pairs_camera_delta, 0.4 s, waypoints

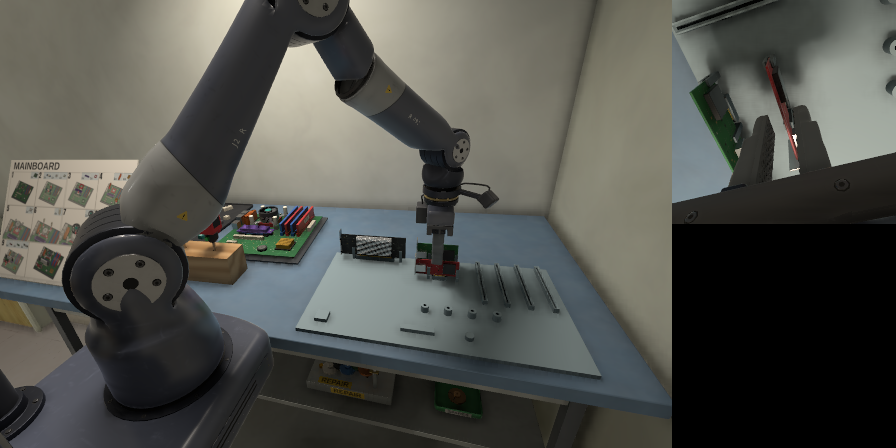R 211 65 670, 7 90 42, -27 42 -86, 20. Base. Camera 424, -7 -90 -42

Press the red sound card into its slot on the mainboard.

position x=+1 y=+14 z=+6 rotation rx=+0.0 ry=+0.1 rz=+0.0 | base forward=+0 left=+0 turn_left=+0.0
